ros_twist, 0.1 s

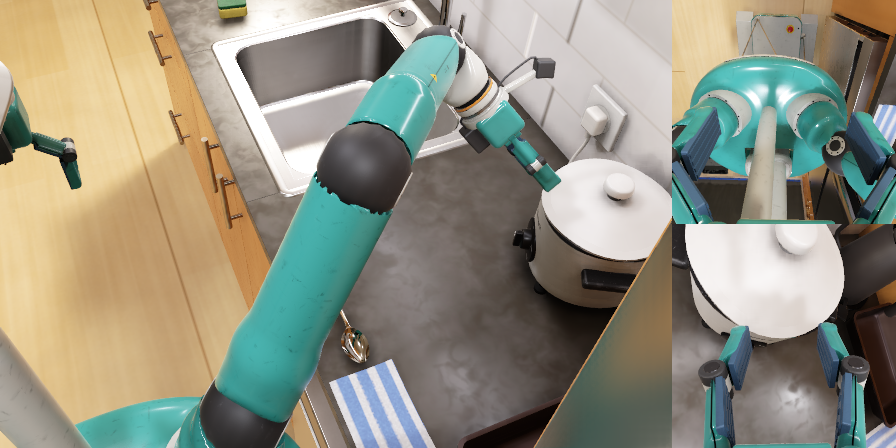R 215 -690 207, -50 -53 -68, -86 26 44, 54. L 301 -38 344, 0 0 -100, 0 -100 0, 96. Camera -293 -171 906, 59 -24 -77, -38 -93 0

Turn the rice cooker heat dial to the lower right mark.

right_twist: {linear: {x: 0.055, y: 0.077, z: -0.116}, angular: {x: -0.04, y: 1.05, z: 0.27}}
right_gripper: {position: 0.054}
left_twist: {linear: {x: 0.000, y: 0.000, z: 0.000}, angular: {x: 0.00, y: 0.00, z: 0.00}}
left_gripper: {position: 0.096}
